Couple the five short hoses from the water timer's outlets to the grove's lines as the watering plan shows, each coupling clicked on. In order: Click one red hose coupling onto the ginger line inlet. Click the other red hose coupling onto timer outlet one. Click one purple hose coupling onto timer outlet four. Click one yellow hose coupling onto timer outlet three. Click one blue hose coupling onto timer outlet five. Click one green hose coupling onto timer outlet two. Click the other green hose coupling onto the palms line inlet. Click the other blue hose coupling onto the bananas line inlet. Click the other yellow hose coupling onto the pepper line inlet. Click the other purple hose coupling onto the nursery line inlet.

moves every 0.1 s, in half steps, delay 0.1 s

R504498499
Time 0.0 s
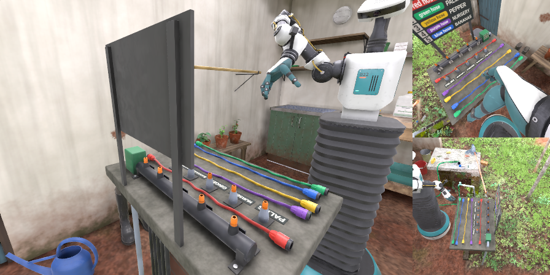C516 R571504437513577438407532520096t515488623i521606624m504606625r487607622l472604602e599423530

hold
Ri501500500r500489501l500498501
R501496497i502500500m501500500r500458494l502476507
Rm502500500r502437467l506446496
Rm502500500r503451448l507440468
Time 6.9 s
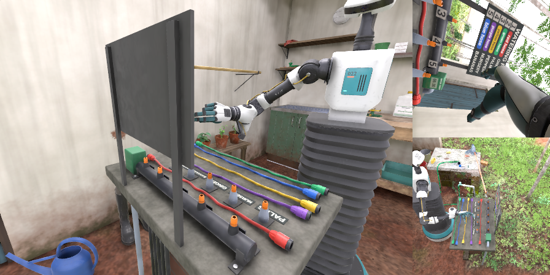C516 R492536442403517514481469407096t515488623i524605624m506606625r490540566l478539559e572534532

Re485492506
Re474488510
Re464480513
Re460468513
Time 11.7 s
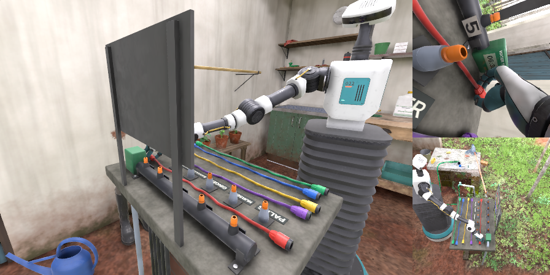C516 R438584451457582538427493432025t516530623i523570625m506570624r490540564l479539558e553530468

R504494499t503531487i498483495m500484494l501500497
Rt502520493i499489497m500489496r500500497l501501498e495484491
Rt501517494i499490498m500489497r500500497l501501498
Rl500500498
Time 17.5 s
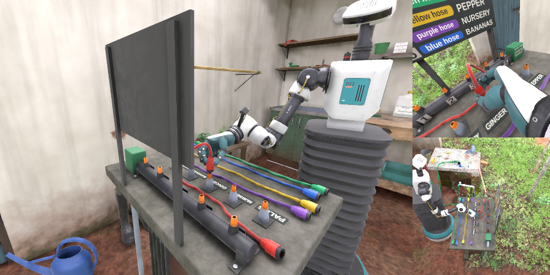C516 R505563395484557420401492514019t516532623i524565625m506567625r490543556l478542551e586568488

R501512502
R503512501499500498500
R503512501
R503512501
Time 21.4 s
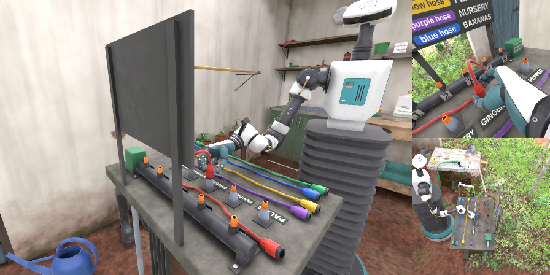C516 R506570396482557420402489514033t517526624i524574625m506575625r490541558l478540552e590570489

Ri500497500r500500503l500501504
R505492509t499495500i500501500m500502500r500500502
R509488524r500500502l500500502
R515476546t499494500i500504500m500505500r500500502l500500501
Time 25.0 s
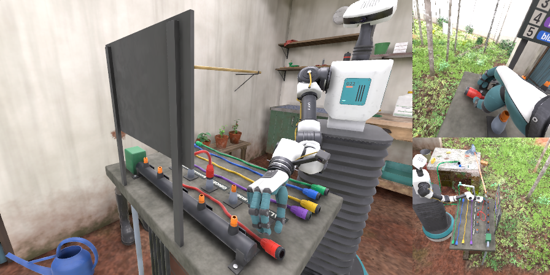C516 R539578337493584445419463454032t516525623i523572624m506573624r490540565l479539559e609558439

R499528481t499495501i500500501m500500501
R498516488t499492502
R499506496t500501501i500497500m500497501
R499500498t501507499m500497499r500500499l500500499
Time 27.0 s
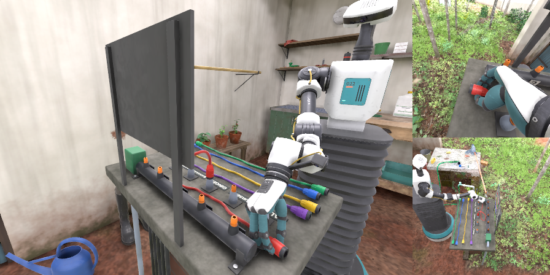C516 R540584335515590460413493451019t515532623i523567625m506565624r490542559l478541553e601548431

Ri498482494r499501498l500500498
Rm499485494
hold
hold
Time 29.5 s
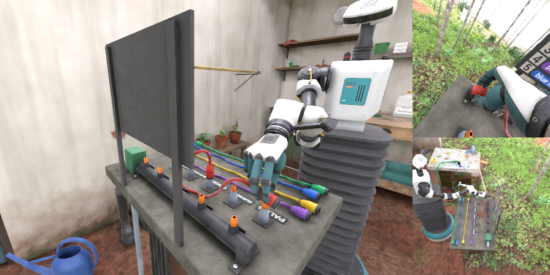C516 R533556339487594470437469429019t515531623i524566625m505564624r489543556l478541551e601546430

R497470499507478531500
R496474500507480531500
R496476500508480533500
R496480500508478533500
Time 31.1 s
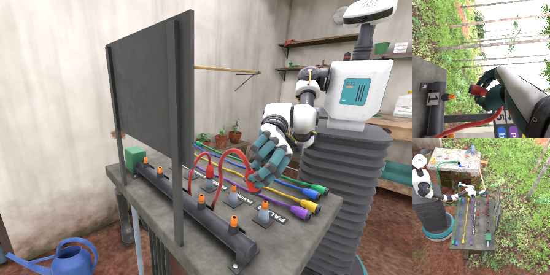C516 R525546338431561461525469408019t515531623i524566625m505564624r489543556l478541551e599551434

R491508499507478531500
R485518495507480531500
R479530491509482529500
R476540488506484521500
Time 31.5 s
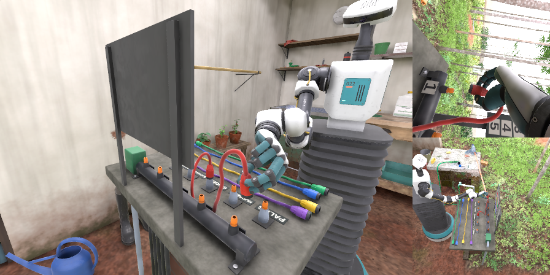C516 R522549337425547454543482412019t515531623i524566625m505564624r489543556l478541551e596552437

R478542487504488516500
R486528492
hold
hold
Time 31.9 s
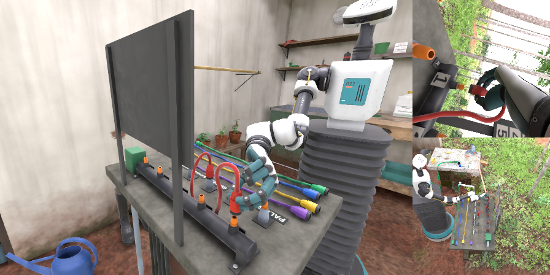C516 R517556335424541450551489414019t515531623i524566625m505564624r489543556l478541551e592550438

R504496500
hold
hold
R503504501501500504500
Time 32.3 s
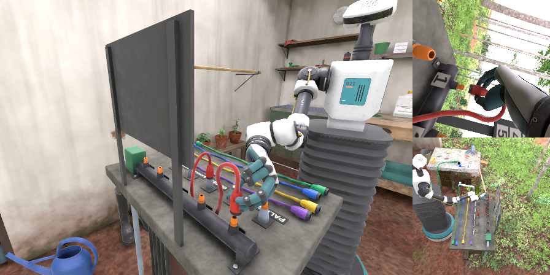C516 R517556335424541450551489414019t515531623i524566625m505564624r489543556l478541551e592550438

R501512504503500507500
R503518503
R503516501
R503516501
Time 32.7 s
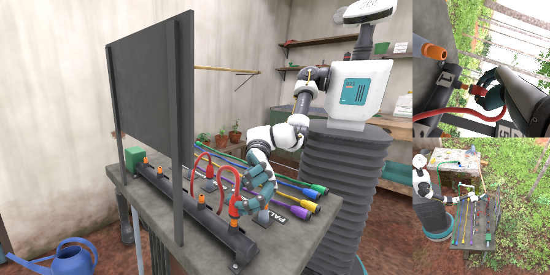C516 R517559335423539450551491414019t515531623i524566625m505564624r489543556l478541551e592551438

R503514501
R503508501
hold
hold
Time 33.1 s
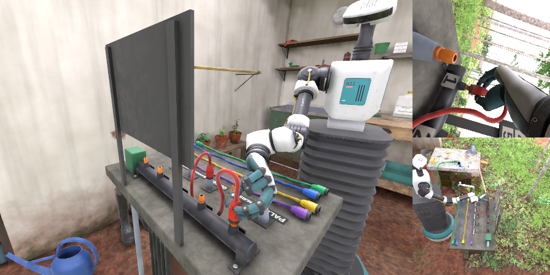C516 R517562335423539450551491414019t515531623i524566625m505564624r489543556l478541551e593551439

R503502501502500499500
R503504501i497482494m500485493
R503510503499500498500
R503518503497500497500
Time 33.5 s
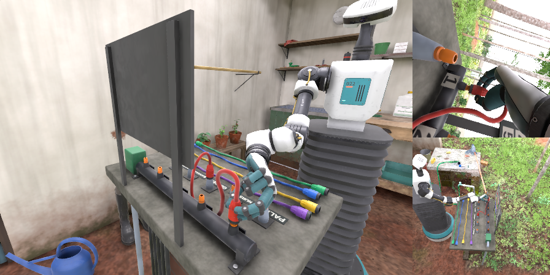C516 R517562335423539450551491414019t515531623i523566625m505564624r489543556l478541551e593551439

R502526506494500496500
R502532506496500495500
R503534507495500493500
R503540507495500493500
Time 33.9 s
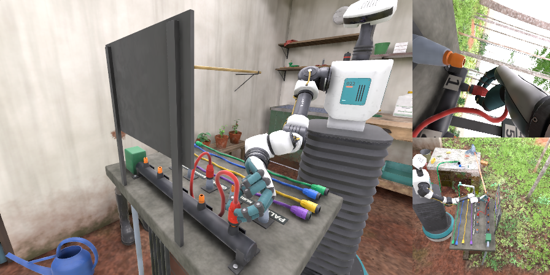C516 R517564335423538448550485415019t513532623i522566625m505565624r489543556l478541551e592552440

R501546508495498493500i499483495m501485494
R501550508497498493500
R503544507
hold
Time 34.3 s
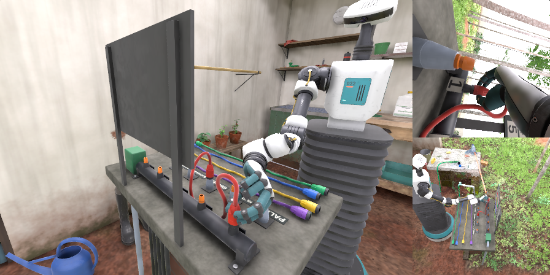C516 R517565336424536445550478416019t511534622i522567625m505567625r489543556l478541551e591553442

hold
R503526503512500498500
R503512501515500501500
R503498501516500503500
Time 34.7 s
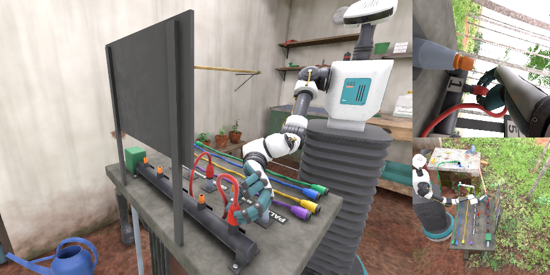C516 R517565336424537446550479416019t512534623i523567626m506567625r489543556l478541551e591553442

R502486499514500503500
R502486499510500503500
R503488501t503530487i498482494
Rt502527488i498484494m499487494r500501499
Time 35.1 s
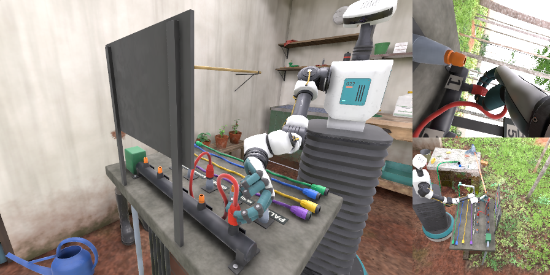C516 R517564335424540449551486415019t515533623i523567626m507566625r489543556l478541551e592552440

Rt502530486i498482494m499485494
hold
R503492503t501516494i499491497m499493497
R505498502t499500500i499500500m499500500
R505500502t500498500i499502500m500502500
Rt500496500i499504500m501504500
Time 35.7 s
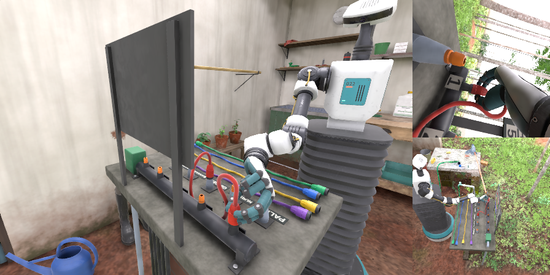C516 R517564335424539449550487415020t515532623i524568625m507567625r490544556l478541551e592553440

R503500501t500493500i500505500m500505500r500498502l500500501
Rt500492501m500505500r500499503l501497503
Rt500495501i500499500m499501500r500498506l501498505
Ri500498500r500499504l501499503
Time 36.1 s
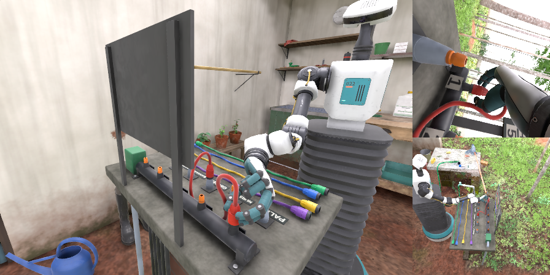C516 R517564336424539449550487415033t515525624i524573625m507572625r490542558l478540552e592552440

Rl501500502
R505496502t500495500i500504500m500504500r500500502l500500502
R519492510l500500502
R534486522t500495500i500505500m500505500r500500502
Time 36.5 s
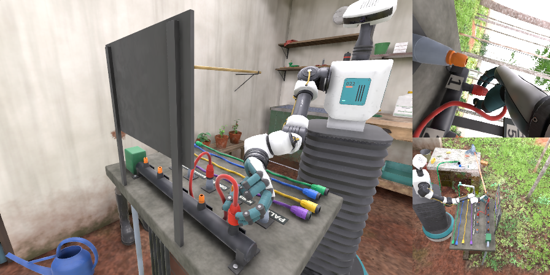C516 R517564336424539449550487415036t515522624i524572626m506573625r490541562l479539556e592553440

R550466537499502496500t500497500r500500502l501500502
R555446545497506491500r500500502
R536436544492514484500
R511436536489520476500r500499501l500500501
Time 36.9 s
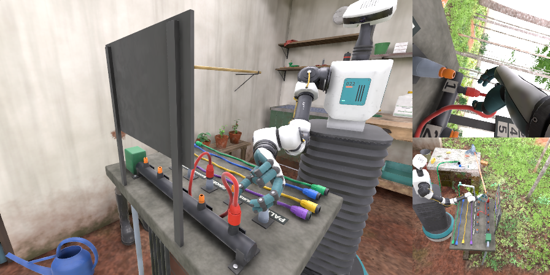C516 R525559342424541450549484414045t515517624i524577625m506577625r490541565l479539559e599559445

R492438531488522473500
R486444526488524473500
R485454527488524474500
R485462529488524474500
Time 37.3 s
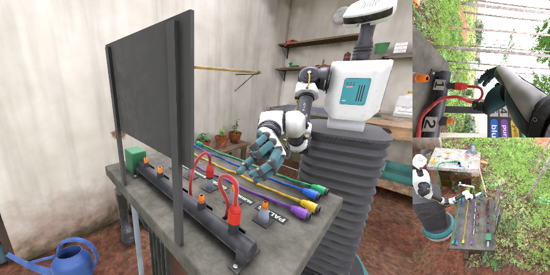C516 R525547349426551457531470410046t515517624i524577625m506577625r490540566l478539560e600560445

R484472532488524473500
R483478534488524473500
R483484534488524473500
R483490534488522474500
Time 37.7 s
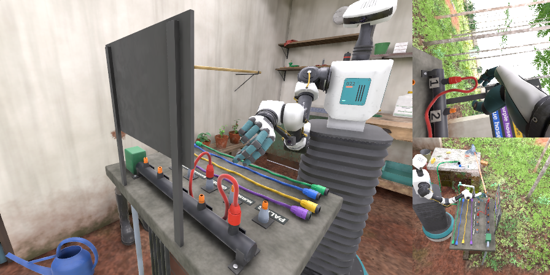C516 R521542356430562464508458410046t515517624i524577625m506577625r490540566l478539560e598559445

R481496535488522474500
R481498535488524473500
R482500537488524473500
R482500537488524474500
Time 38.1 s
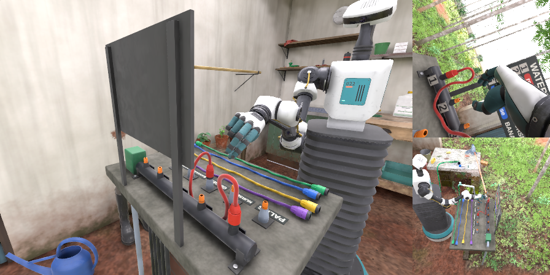C516 R517542363438572469485451414046t515517624i524577625m506577625r490540566l478539560e595560448

R480500537488524474500
R480498537488524473500
R480496537488522473500
R481494539488522474500
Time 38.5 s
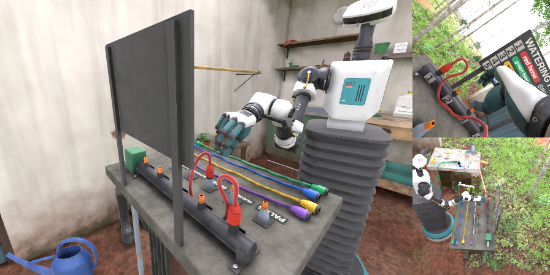C516 R513543371448581472461449423046t515517624i524577625m506577625r490540566l478539560e591560451

R481494539488524474500
R481492539488524473500
R479490540488524473500
R477488541488522473500
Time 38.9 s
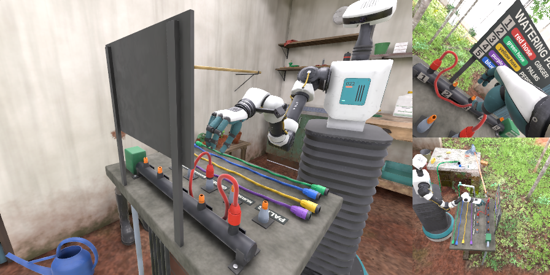C516 R508543379460587472440452436046t515517624i524577625m506577625r490540566l478539560e585559455

R477486541488522473500
R479482542488524473500
R479482542488524474500
R477482543488524474500
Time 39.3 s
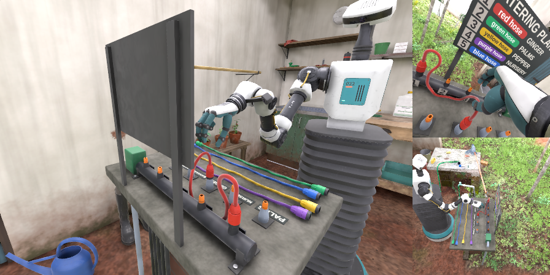C516 R504541387473591470422461452046t515517624i524577625m506577625r490540566l478539560e578556460

R477480543488522473500
R478480544488522473500
R478480544488522473500
R477482543488524473500
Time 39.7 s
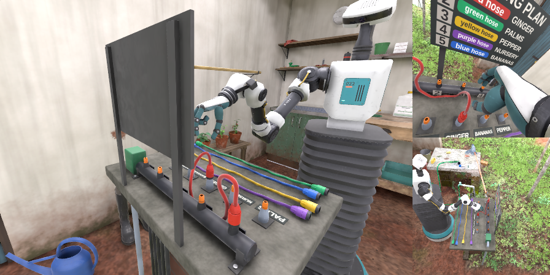C516 R499538396486592465409474469046t515517624i524577625m506577625r490540566l478539560e569552466

R477480543488524473500
R481482541490522474500
R489486528494514485500
hold
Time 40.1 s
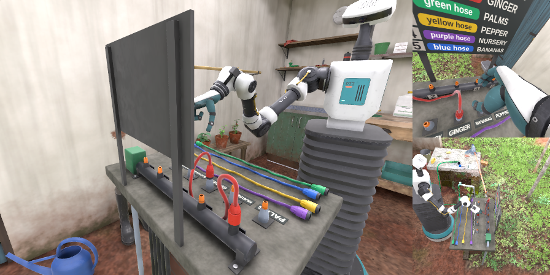C516 R494535404497591458401491486046t515517624i524577625m506577625r490540566l478539560e562546473

R503496501500500500500
hold
hold
B499499503
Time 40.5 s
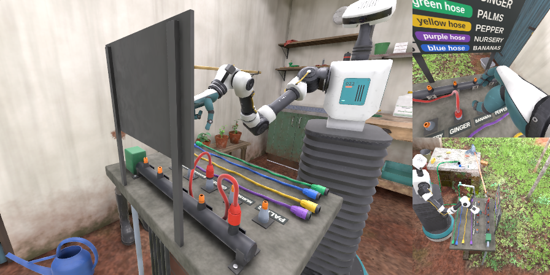C516 R494534405499591458401493488046t515517624i524577625m506577625r490540566l478539560e561545474

B494497511
B487494524
B480490537
B474487548
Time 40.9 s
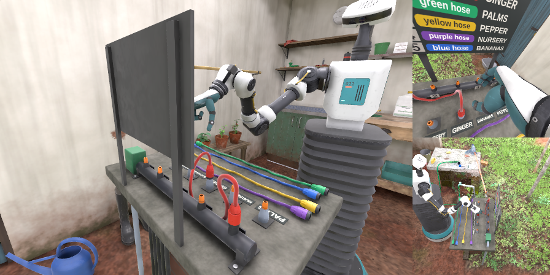C516 R496535402500591458401493485046t515517624i524577625m506577625r490540566l478539560e561545474

B469484557
B464481566
B461479573
B459477577
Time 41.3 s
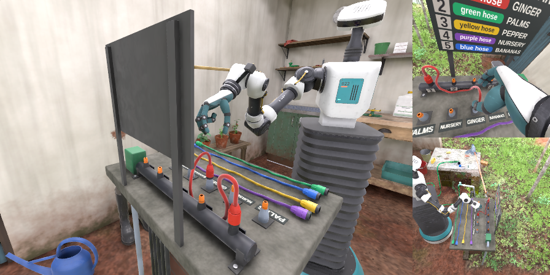C516 R510534390507591458405493469046t515517624i524577625m506577625r490540566l478539560e562545471

B458477579
B458477579
B460478576
B462479572
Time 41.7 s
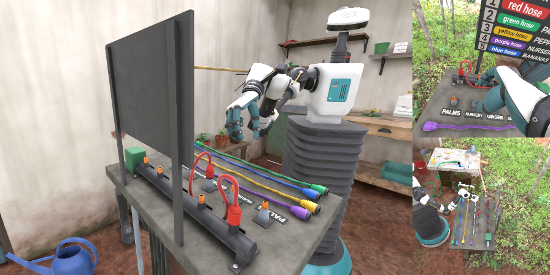C516 R533534377516591461415493448046t515517624i524577625m506577625r490540566l478539560e565545467

B465481565
B469484557
B475487547
B481491535
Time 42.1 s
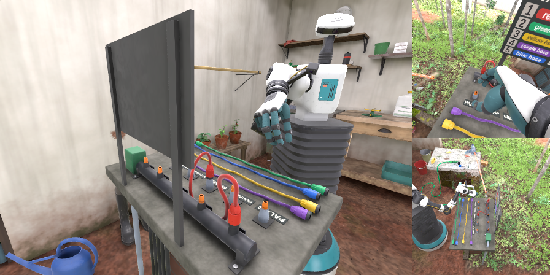C516 R554534370524591465426493433046t515517624i524577625m506577625r490540566l478539560e568545465

B488494522
B495497510
hold
hold
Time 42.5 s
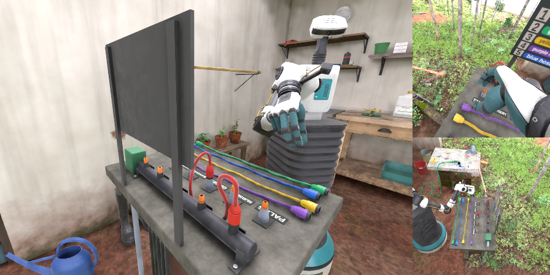C516 R562534369526590466432493427046t515517624i524577625m506577625r490540566l478539560e570545464

hold
hold
hold
R503532503
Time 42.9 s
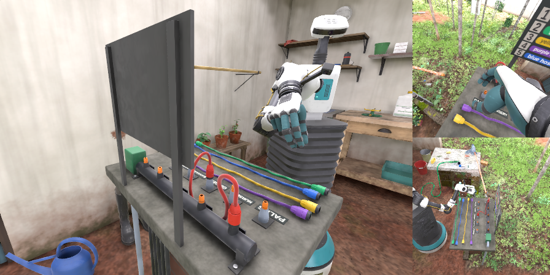C516 R562535368526591467432493427046t515517624i524577625m506577625r490540566l478539560e569545464

R504570499
R506594498
R504590499
R504590500
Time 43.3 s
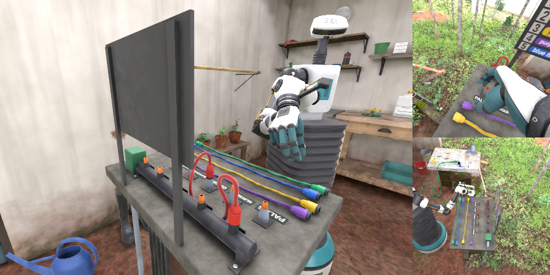C516 R562546368526591467432493427046t515517624i524577625m506578625r490540566l478539560e570550469

R504588500498498501500
R504590500
R504582500
R504554500
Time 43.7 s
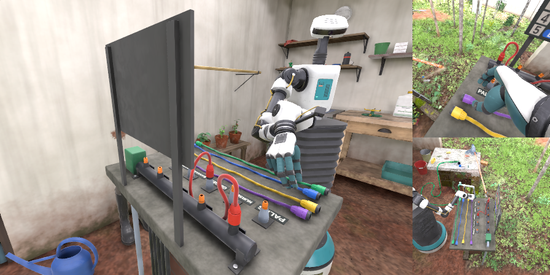C516 R563566367526591467432493427046t515517624i524577625m506578625r490540566l478539560e572557476

hold
hold
hold
hold
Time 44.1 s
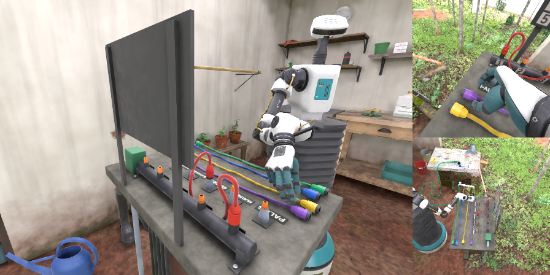C516 R563573367526590466432493427046t515517624i524577625m506578625r490540566l478539560e574559478

R507514495499500498500
R512532487t501508499i500496499m500496499r500500499l500500499
R516538486502502499500t500503500i500497500m500496500r500500501l501500500
R512530487t501511498i500494499m500495499r500500499l501500499
R511526489t500499500i500501500m500501500r500500501l501500500
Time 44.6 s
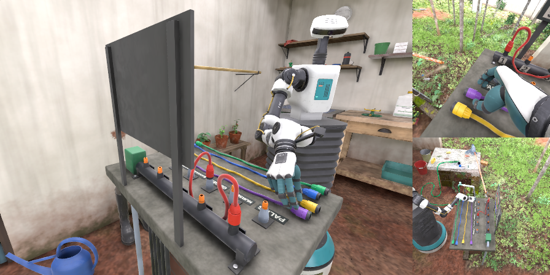C516 R565579365527590467432494427038t515521624i524574625m506574625r490540565l479539559e577560476

R510526492t500509498i500495499m500496499r500500499l500501499
R507514497t499499501i500498501m500497501r500500501l500500501
R505502502t500505500i500497500m500497500r500500499l500500499
Rt501515496i499492498m500492498r500500497l500500498
